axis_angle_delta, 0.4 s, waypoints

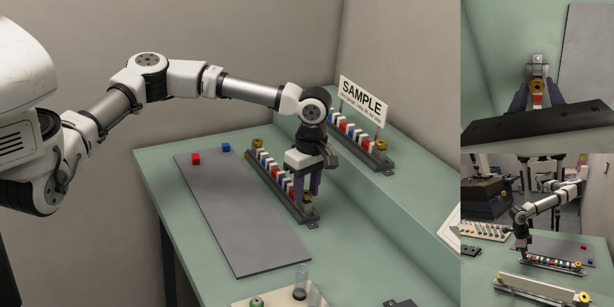R 783 -170 66, 1 -1 -100, -99 13 -1, 36. Base. Camera 5 -752 751, 58 63 -52, 74 -67 1

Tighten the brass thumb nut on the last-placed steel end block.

position: 0.0 0.0 0.0; rotation: -0.01 0.00 1.00 56.3
base: 0.0 0.0 0.0
